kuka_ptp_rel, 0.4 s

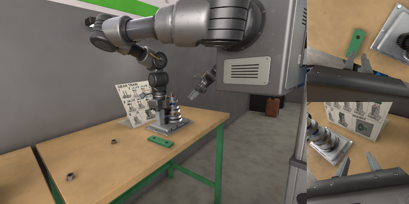R joints 78 56 -99 109 -29 -7 -100, 569 -226 133, 43 57 -71, 80 -60 0, 51. L joints 98 27 -119 126 -65 -9 25, 402 196 100, 0 0 -100, 34 -94 0, 20. Torso joints 790. Base. Camera -150 630 358, 79 -57 -22, -60 -80 -6

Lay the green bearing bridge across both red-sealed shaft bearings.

R: PTP_REL {A1 -0.07, A2 0.11, A3 -0.01, A4 -0.09, A5 0.11, A6 0.17, A7 -0.14}
L: PTP_REL {A1 -4.14, A2 0.91, A3 -1.60, A4 -2.33, A5 1.51, A6 -3.59, A7 -10.28}
L: GRIP(67.7)
